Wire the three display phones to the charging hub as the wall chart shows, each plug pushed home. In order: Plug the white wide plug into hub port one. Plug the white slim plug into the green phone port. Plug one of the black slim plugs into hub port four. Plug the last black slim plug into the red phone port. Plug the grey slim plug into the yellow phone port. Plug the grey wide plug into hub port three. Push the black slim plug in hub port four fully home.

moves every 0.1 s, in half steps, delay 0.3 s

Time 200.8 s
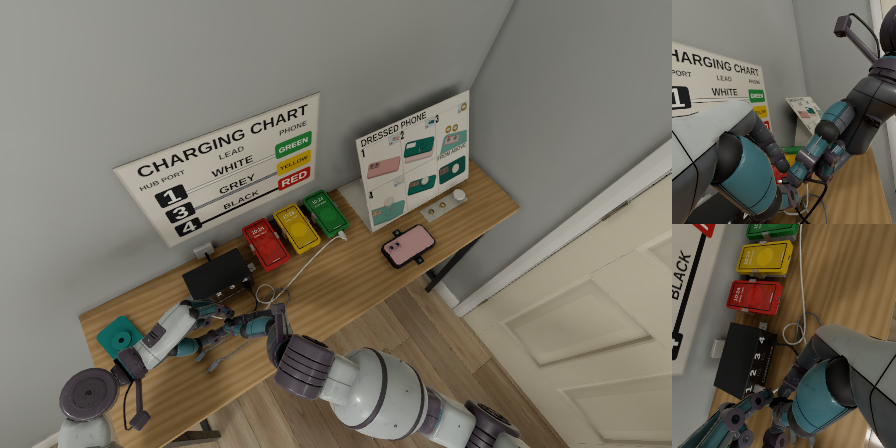C559 R468698298411544510541571557000t521544653i524572655m509555579e601706246 L460695300562571533475558422010t521465653i524423655m509445586e441681154

R524478498509508495500 L466462482m500500503
R547462498516516489500 L474474485t500499500e481480488
R560456498520520487500 L486484492m500500502e486486495
R562458502521522486500 L492490497497498500500m500500502
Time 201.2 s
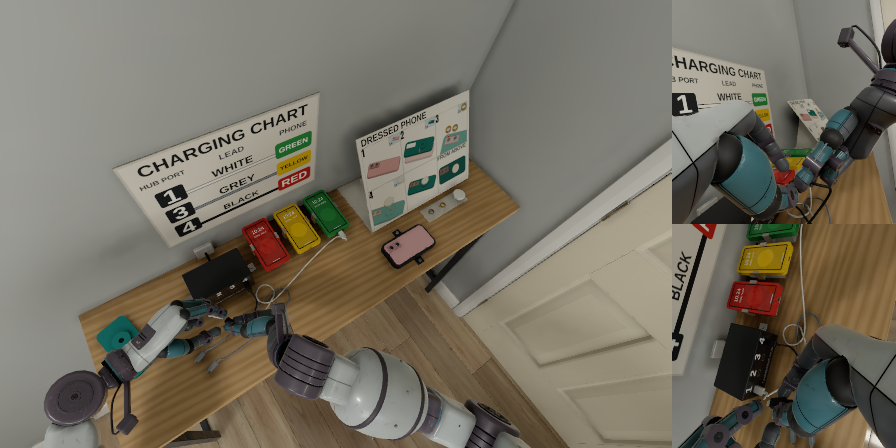C559 R469697299411544511542570558000t521544653i524572655m509555579e601706246 L456690298562571533475558422009t521463653i524422655m509445590e440679153

R557472511522522484500e514492518 L496504495490492500500
R550484521522520484500e511492516 L496510489484484501500
R541502529521520483500t503512497m500501499e502506491 L497514485479478501500
R538520536522520481500e494514475 L496516482476474499500
